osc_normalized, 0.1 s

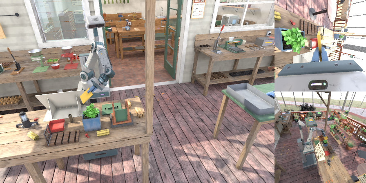R 563 60 344, 21 -79 -57, 18 -54 82, 7. Base. Camera 1790 224 1034, -85 16 -51, 20 98 -3

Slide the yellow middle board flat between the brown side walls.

[-0.059, 0.103, 0.047, -0.070, -0.098, 0.088, 0.99, 0.000, 0.000, 0.000]
